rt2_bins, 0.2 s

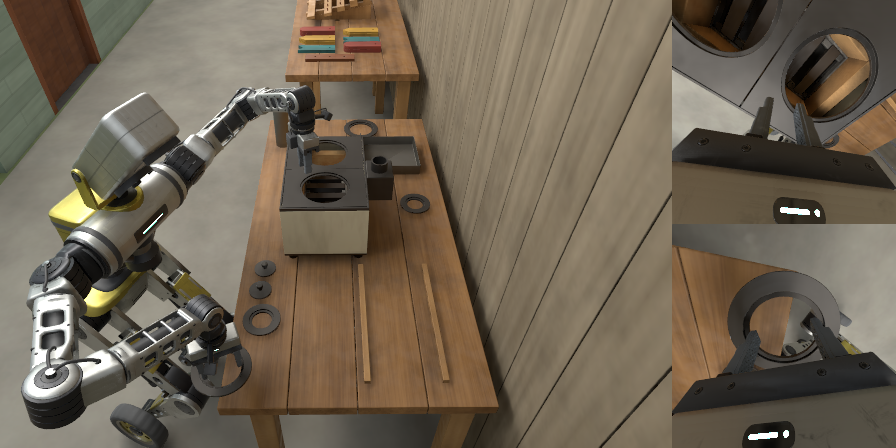R 357 -165 64, 0 0 -100, -71 -71 0, 71. L 331 398 256, 0 0 -100, 74 -68 1, 30. Base. Camera 828 -615 1065, -27 68 -68, 93 36 -1

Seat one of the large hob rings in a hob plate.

0 128 128 128 128 128 128 82 128 128 128 128 128 128 186 128 128 123
